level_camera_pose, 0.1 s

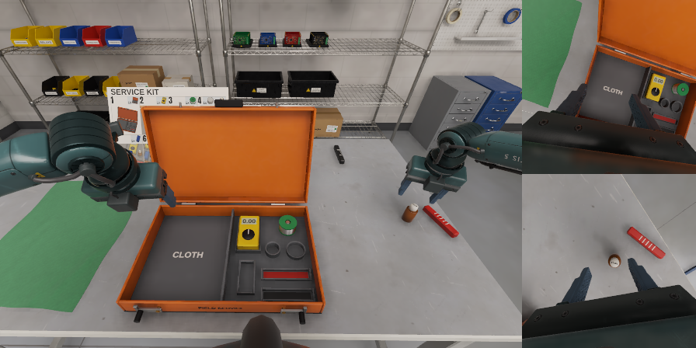R 427 460 460, 10 97 22, 91 0 -41, 66. L -224 350 329, -3 92 40, 100 0 8, 76. Base. Head 0 40. Camera 562, 0 64 77, 100 0 0
R607615365510597522591500459066 L444588332497592540600500508076 B500500500 E500500

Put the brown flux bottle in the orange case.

R608615365510597522591500458066 E499500
